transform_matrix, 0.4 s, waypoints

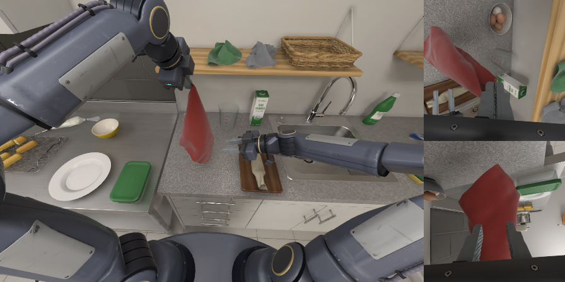R 449 -37 225, 28 85 -45, -95 31 -1, 33. L 491 100 462, 57 -16 -81, 80 -11 58, 2. Base. Head 3 48. Camera 51 4 693, 67 4 -74, 5 -100 0
right matrix: -0.132 -0.951 0.278 0.449 -0.430 0.308 0.849 -0.037 -0.893 -0.008 -0.450 0.225; gripper: 0.033
left matrix: 0.183 0.804 0.566 0.491 0.981 -0.114 -0.155 0.100 -0.060 0.584 -0.809 0.462; gripper: 0.002
base: 0.000 0.000 0.000
head: 0.052 0.835

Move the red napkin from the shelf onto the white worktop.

right matrix: -0.168 -0.917 0.362 0.432 -0.401 0.399 0.824 -0.022 -0.900 -0.007 -0.435 0.230
left matrix: -0.062 0.823 0.565 0.496 0.979 0.159 -0.125 0.098 -0.193 0.545 -0.816 0.462; gripper: 0.004
base: 0.000 -0.001 0.001
